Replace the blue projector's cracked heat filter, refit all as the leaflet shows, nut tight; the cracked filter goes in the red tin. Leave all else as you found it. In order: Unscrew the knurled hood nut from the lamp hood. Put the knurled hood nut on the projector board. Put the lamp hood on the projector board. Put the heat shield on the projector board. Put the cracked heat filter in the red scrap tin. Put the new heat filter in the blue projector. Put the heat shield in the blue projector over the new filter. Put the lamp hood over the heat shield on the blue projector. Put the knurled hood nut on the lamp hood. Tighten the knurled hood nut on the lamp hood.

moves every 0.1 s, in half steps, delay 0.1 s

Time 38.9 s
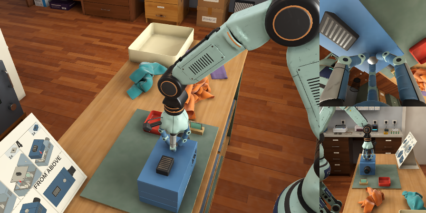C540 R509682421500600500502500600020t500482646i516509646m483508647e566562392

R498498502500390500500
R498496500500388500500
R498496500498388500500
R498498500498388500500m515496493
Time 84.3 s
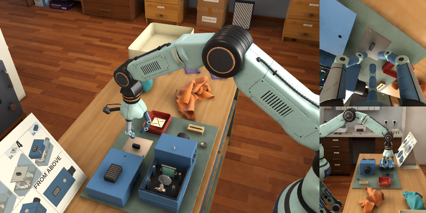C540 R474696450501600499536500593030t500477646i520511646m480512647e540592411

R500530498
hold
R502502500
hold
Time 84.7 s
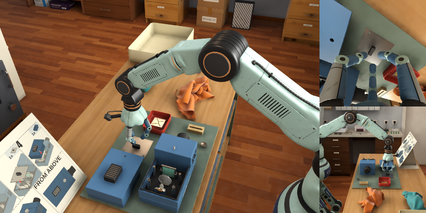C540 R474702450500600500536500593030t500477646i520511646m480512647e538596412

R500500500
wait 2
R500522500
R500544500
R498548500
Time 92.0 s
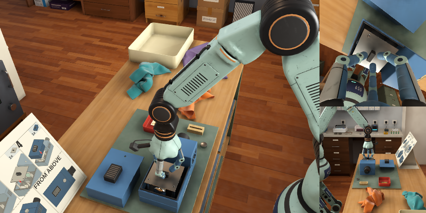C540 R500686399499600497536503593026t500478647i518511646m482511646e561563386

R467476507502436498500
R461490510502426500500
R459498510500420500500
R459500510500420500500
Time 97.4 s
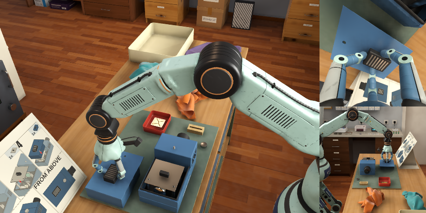C540 R458697409500600500463500407037t500476645i526514646m476513645e532593392

R500412500
R502402500i475489488m524489488
R510404498
R535416493
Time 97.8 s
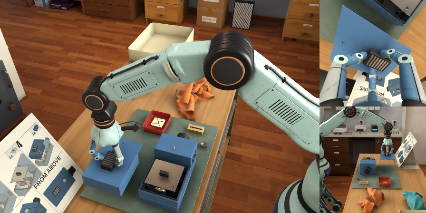C540 R458679409500600500464500407037t500477645i526514646m476513645e537585390

R561432490t500514494
R581458486
R591484484
R597496483
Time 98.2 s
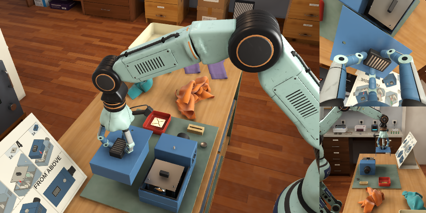C540 R470665407499600500464500407037t500477645i526514646m476513645e549572388

R595498483
R593498486i474490488m524490488
R587500487500498498500
R565508489
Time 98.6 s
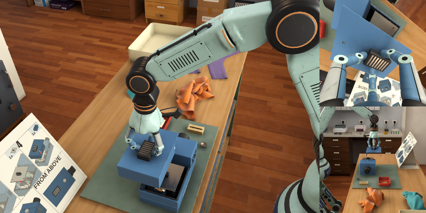C540 R491665403499600500464500407037t500477645i526514646m476513645e565561385

R537516493
R518514497
hold
hold
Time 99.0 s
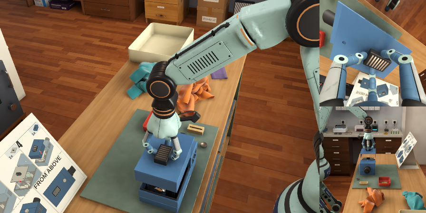C540 R501668401500600500464500407037t500477645i526514646m476513646e571558384

Ri474490488m525491488
hold
hold
R501516506494500501500
R504532509490500502500
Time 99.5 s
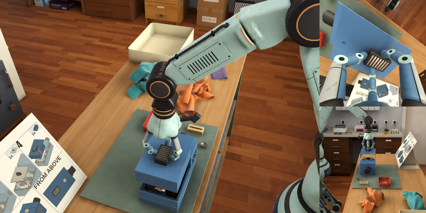C540 R501668401500600500464500407037t500477645i526514646m476513646e571558384

R504540509
R504540507t500513495m526491487
R503534504
R500524502
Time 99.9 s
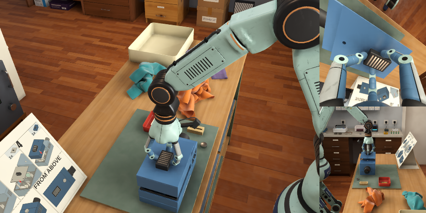C540 R502677403499600496464496407037t500477645i526514646m476513646e567560386

R500516500
R500514500
R500512500
R502510500
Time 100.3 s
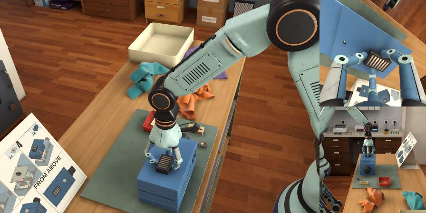C540 R501681403499600496464496407037t500477645i526514646m476513646e564562387

Rt499512495i473490487m526491488
R500502500498500500500
hold
hold
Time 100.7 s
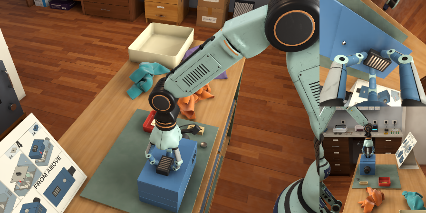C540 R502682403499600496464495407037t500477645i526515646m476513646e564562387

hold
Rt500506498i485495495m514495495
Rt500501500i499500500m501500500
Rt500498500i502501500m498501500
Rt500496500i503502500m497502500
Rt500490500i506504500m494504500
Rt500488501i506504500m493505501
Rt500492501i503502500m496503501
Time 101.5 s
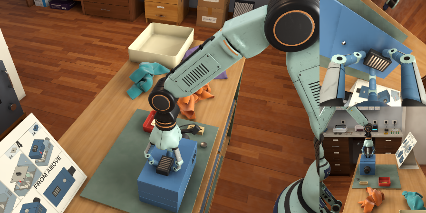C540 R502682403499600495464495407049t500470646i531517646m471516646e564562388

R500490500502500500500i499500500
R500468500506500499500
R511460512508492498500t500510500i491495500m510495500
R532472540506480499500t500508500m507496500
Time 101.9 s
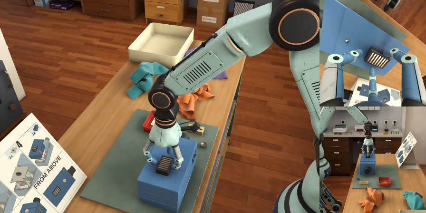C540 R502678404499600498465498406056t500465646i531518646m469518647e565561387

R552488565502470500500t500505499i494496499m507496498
R559498574500466500500t500503500i498499500m503498500
R563502579500464500500t500503499i496498498m505497498
R562504577500464500500t500511497i487493495m513492495
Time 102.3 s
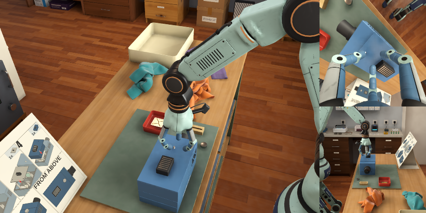C540 R513676418499600499487499401039t500473646i525514646m476514646e572558388

R562504577502464498500t500501500i498499500m502499500
R560504578502464498500t500507498i491495497m509495497
R560508576500464500500t500496502i504502503m494503503
R560512576500464500500
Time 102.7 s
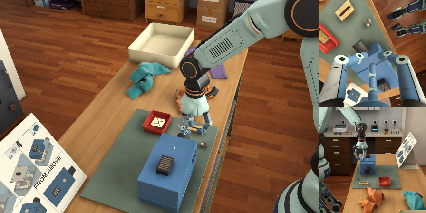C540 R526677435500600499514499401023t500479645i517510644m484509644e576557393

R557528570502466500500i505503503
R543556555502474500500
R527578533502482498500
R513590516
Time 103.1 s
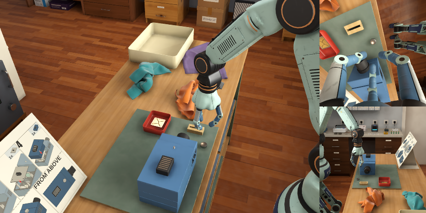C540 R537686448500600499536499407033t500475646i521512647m479512646e576560401

R505584503502498500500
R500564500
R500542498
R500520498
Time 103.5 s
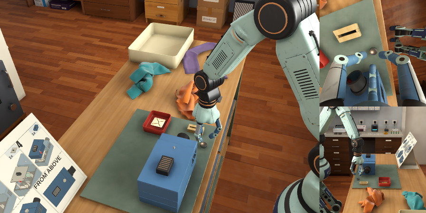C540 R538702450500600499538499408033t500475646i521512647m478512646e568568410

hold
R500500500
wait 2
R502522498
R504540497
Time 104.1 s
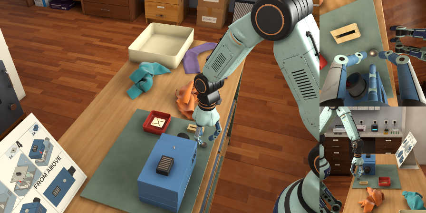C540 R538703450500600500538500407033t500475646i521512647m478512646e567569411

R502542498
R500534498
R500520498
R500506500
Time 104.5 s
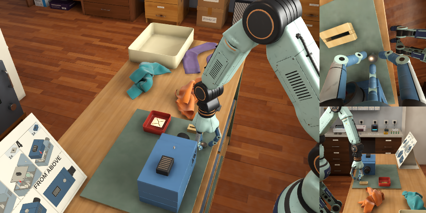C540 R538712449500600500538500407033t500475646i521512647m478512646e563574415

hold
Rt500505500i496497500m504498500
hold
Ri495497500m504498500
Rt500505500i495497500m504498500
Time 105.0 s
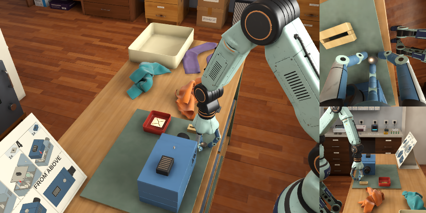C540 R538712449500600500538500407028t500479646i519511647m480511646e563574416

Rt500504500i495497500m504498500
Rt500499500i499500499m504498500
Rt500502498i495497497m504498498
Rt500506497i490495495m508496496
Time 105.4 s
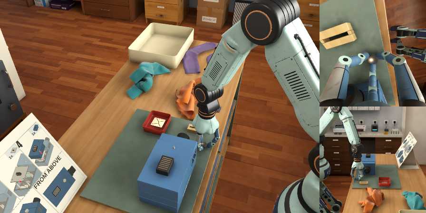C540 R538712449500600500538500407023t500480647i517510647m483510647e563574416

Rt500510496i488493494m510495494
Rt500507498i490495496m508496496
Ri491495496
hold
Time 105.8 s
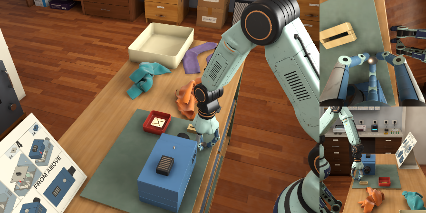C540 R538712449500600500538500407020t500482646i516509647m484509646e563574416

hold
R500476500
R500452500
R500426500500498500500
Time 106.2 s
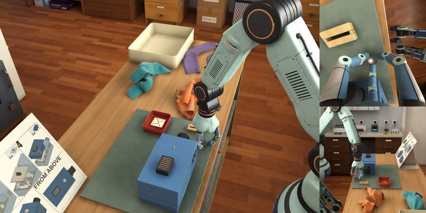C540 R538709449500600500538500407020t500482646i516509647m484509646e564573415

R500410500500494500500
R500400502500490500500
R496398499500488500500t500508497i489494495m509495496
R483406485498484498500t500509496i488493494m511494495
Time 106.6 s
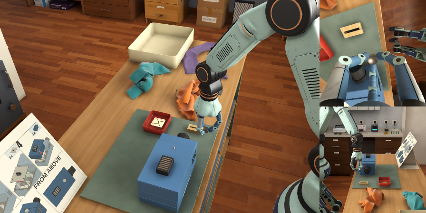C540 R538689449500600501543501410020t500482646i516509647m484509646e573563405

R465422468498480498500i487493493m511494494
R446452452500476500500
R431484438500476500500
R423498432498476500500i488493494
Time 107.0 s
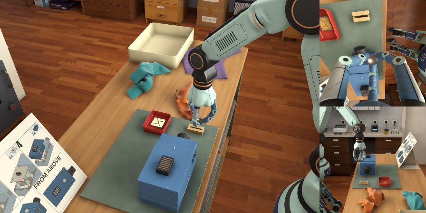C540 R530675441500600501556501417020t500483646i515509646m484509646e578557395

R425502429498478500500t500507496i489494494m510494495
R427504431500478500500t500508496i488493494m511494495
R432508436500478500500
R452522454498484500500t500507497i490494495m510495496
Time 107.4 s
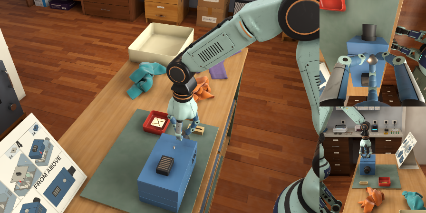C540 R514676426501600501570500428020t500482646i515509646m484509646e572559392

R475532476498488502500t500508497i489493495m511495495
R490524492498494502500t500507497i490494495m510495495
R498510498t500506498i491495496m509496496
Ri492495496m508496496
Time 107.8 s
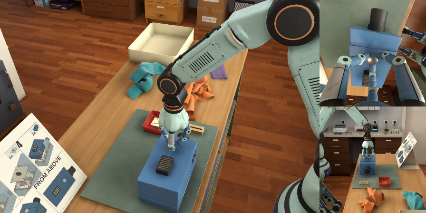C540 R508680421500600500575500434020t500482646i515509646m484509646e567561392

hold
hold
R500502500500502500500
R502504498500506500500
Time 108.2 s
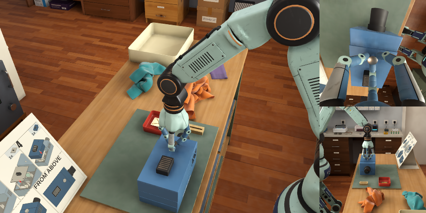C540 R508681421500600500575500433020t500482646i516508646m484509646e567561392

R502504498500512500500
R500504500500516500500
R500504500500526500500
R500504500500538500500
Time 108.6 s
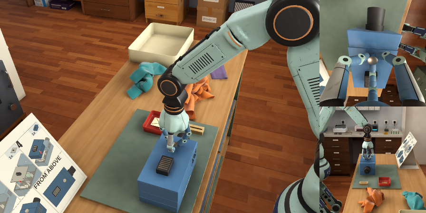C540 R508681421500600500567500426020t500482646i516508646m484509646e566562392

R500506500500556500500t500507496i490495495m509495496
R500506500500574500500t500508496i489495495m510495496
R500506500500588500500t500509496i488494494m511494495
R500506500500602500500
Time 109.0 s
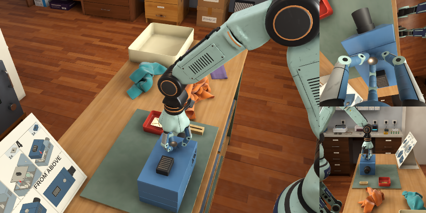C540 R508682421500600500527500404020t500483645i515508646m484509646e566562392

R500506500500608500500m511493495
R500506500500608500500
R500506500502606500500
R500506500502608498500
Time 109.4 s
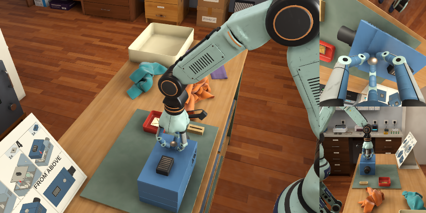C540 R508682421499600500450500413019t500483646i515508646m484509646e566562392

R500504500500608500500
R500504500500610500500
R500506500500608500500i488495495m512493494
R500506500500608500500
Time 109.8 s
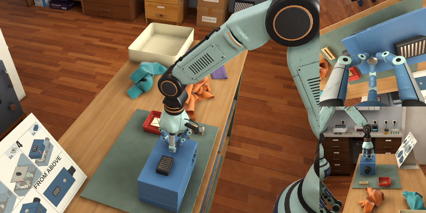C540 R509682421500600500403500477019t500483646i515508646m483509646e566562392

R498502500500606500500
R498500500500608500500
R498500502502606500500
R500500500502608500500
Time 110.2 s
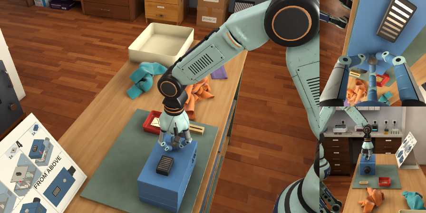C540 R508682421500600500416500554020t500482646i515508646m484509646e566562392

R500500500502608500500
R500500500500608500500
R500500500500608500500
R500500500502606500500
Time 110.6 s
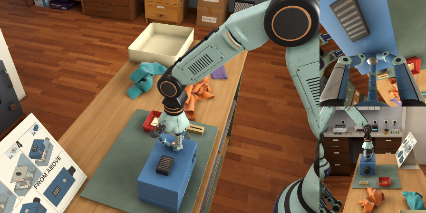C540 R508682421500600500482500598020t500483646i515508646m484509646e566562392

R500500500502604500500
R500500500500608500500
R500500500500610500500
R500500498502606500500
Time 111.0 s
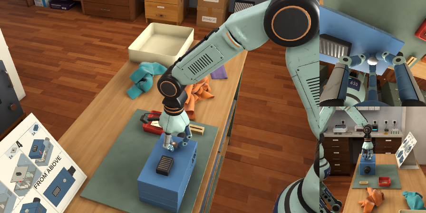C540 R508682421500600500558500581019t500483646i515508646m484509646e566562392

R500500498502606500500
R500500498500608500500
R500500498500606500500
R500500498500600500500
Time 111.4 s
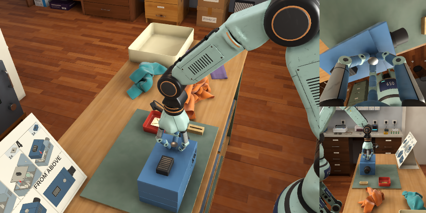C540 R508682421500600500599500514020t500483646i516509646m484510646e566562392

R500498498500562500500
R500494498500522500500
hold
Ri487496494m511492494
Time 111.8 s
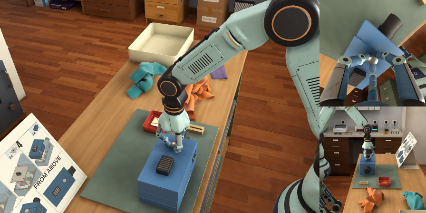C540 R509682421500600500597500476020t500483646i516508647m484510646e566562392

hold
hold
R500498498500494500500t500504498i493498497m506496497
R500498498500486500500t500499500i500499500m501500500
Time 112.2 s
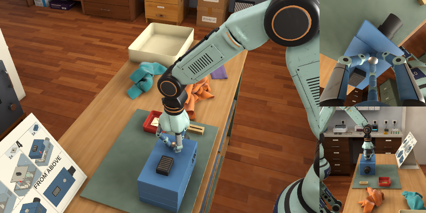C540 R509682421500600500597500476020t500483646i515509647m484509646e566562392

R500498498500466500500t500498500i502501500m498501500
R500498498498440500500t500496500i504501500m497503500
R500500498498414500500i503501500
R500500500498398500500m499501500
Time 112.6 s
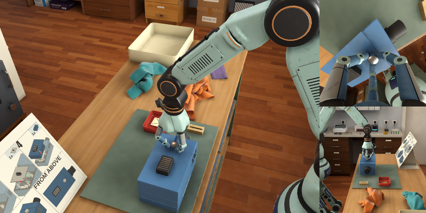C540 R509682421500600500600500509026t500479646i518510647m482511646e566562392

R500500500500390500500i502501500m499500500
R500500500500390500500t500499500i501501500
R500500500498390500500
R500500500498390500500
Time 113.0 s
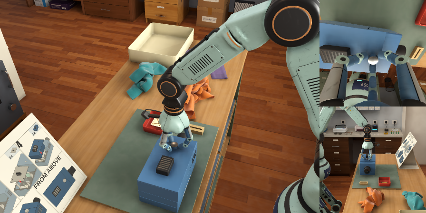C540 R509682421500600500561499579029t500478646i520511647m480511646e566562392

R500500500498388500500t500499500
R500500500498390500500
R500500500500390500500
R500500500500388500500
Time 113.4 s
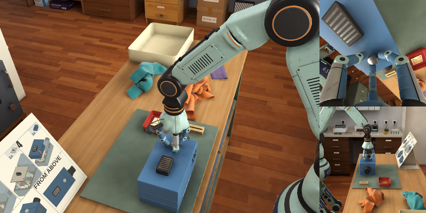C540 R509682421500600500483500599030t500477646i520511647m480511646e566562392

R500500500498388500500
R498500500498388500500
R498500500500390500500
R500500500500390500500
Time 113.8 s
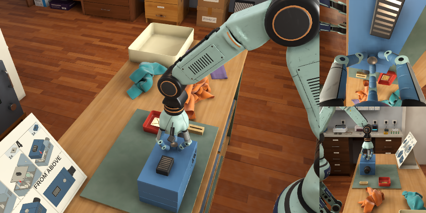C540 R508682421500600500415500552030t500477646i520511647m480511646e566562392

R502500500500390500500
R500500500500390500500
R500500500498392500500
R500500500498388498500
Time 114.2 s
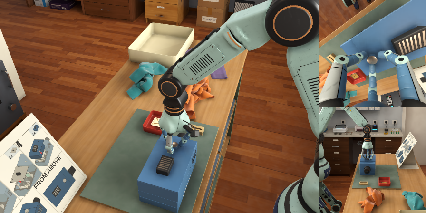C540 R508682421499600500404500472030t500477646i520511647m480511646e566562392

R500500500500390500500
R500500500500390500500
R500500500500390500500
R500500500500388500500
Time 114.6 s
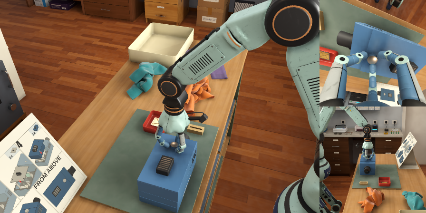C540 R508682421500600500455500411030t500477646i520511647m480511646e566562392

R500500500500388500500
R500500500500388500500t500504500i495497499m504498500
R500500500498388500500
R500500500498394500500i495497500m504498500
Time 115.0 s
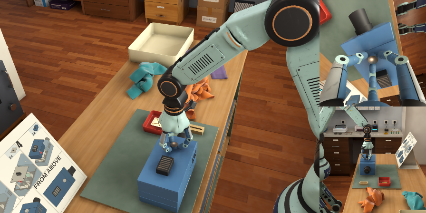C540 R508682421500600500538500407027t500478646i519510647m482511646e566562392

R500500502500424500500t500504500i501500500m504498500
R500500500500460500500t500499500i501500500m504498500
R500500500500524500500t500501499i496497498m503498498
R500500500500580500500t500504498i490494496m507496496
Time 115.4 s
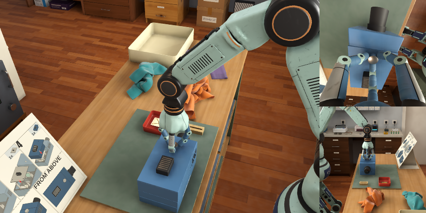C540 R508682421500600500573500432023t500480647i518511647m484509647e566562392

R500500500502606500500t500506498m507496496
R500500500502610500500t500506498m508495496
R498498500500610500500t500507497i490496495m509494495
R498498500500610500500t500508497i488496495m510493495
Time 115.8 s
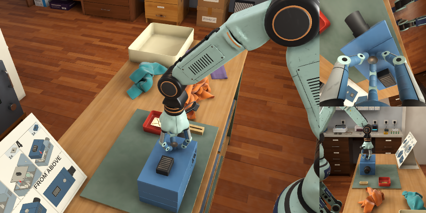C540 R509682421500600500504500400021t500481646i517508646m485509646e566562392

R500500500502610500500t500509496i487495494m511492494
R500500500502612500500
R500498500500610500500
R500498500500612500500
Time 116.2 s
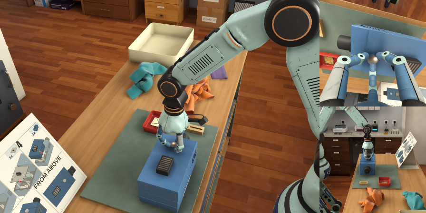C540 R509682421500600500429500430020t500481646i516508646m485509646e566562392

R500498500500612500500
R500498500502610500500
R500498500502612500500
R500498498500612502500
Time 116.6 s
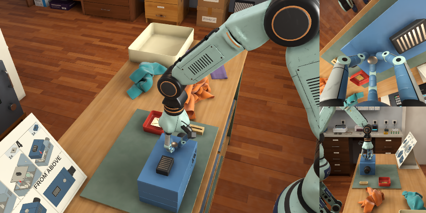C540 R509682421500600500400500507020t500481646i516508646m485509646e566562392

R500498500500610502500i488496494
R500498500502612500500
R500498498502612500500
R500498498500610500500
